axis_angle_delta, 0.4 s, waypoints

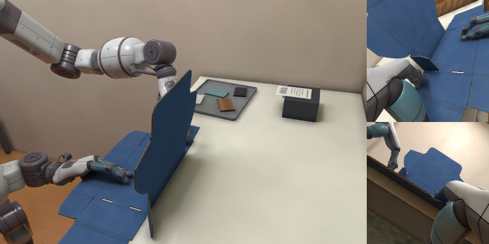R 489 358 755, 70 41 -59, 50 30 81, 119, tips 21 -14 152, 30 132 152, 6 132 154. L 446 614 820, 3 0 -100, -95 30 -3, 119, tips 21 15 152, 30 -130 154, 7 -130 154. Base. Camera 1113 106 1370, -65 54 -53, 66 75 -5

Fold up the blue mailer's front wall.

right position: -1.0 -0.6 -1.1; rotation: -0.31 0.92 0.23 2.1; gripper: 11.1; thumb: 0.0 0.1 0.0; index: 0.1 0.2 -0.2; middle: 0.0 -2.1 0.2
left position: -1.3 -0.6 -0.8; rotation: 0.01 0.98 0.21 1.3; thumb: 0.1 -0.1 0.1; index: 0.1 0.0 0.0; middle: -0.2 -0.1 0.1
base: 0.0 0.0 0.0
